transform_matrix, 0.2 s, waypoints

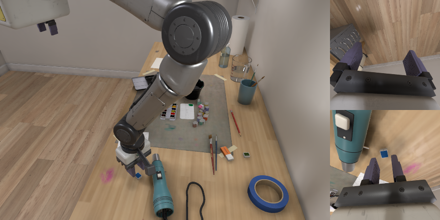R -18 -433 42, 0 0 -100, -98 22 0, 29. L 348 458 223, 0 0 -100, 0 100 0, 94. Base. Camera -358 -766 635, 67 43 -61, 54 -84 0
right matrix: -0.221 -0.975 -0.003 -0.018 -0.975 0.221 0.000 -0.433 0.000 0.003 -1.000 0.042; gripper: 0.029
left matrix: -1.000 -0.001 -0.001 0.348 -0.001 1.000 0.000 0.458 0.001 0.000 -1.000 0.223; gripper: 0.094
base: 0.000 0.000 0.000

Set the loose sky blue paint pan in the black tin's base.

right matrix: -0.221 -0.975 -0.001 -0.017 -0.975 0.221 -0.001 -0.433 0.001 0.001 -1.000 0.041
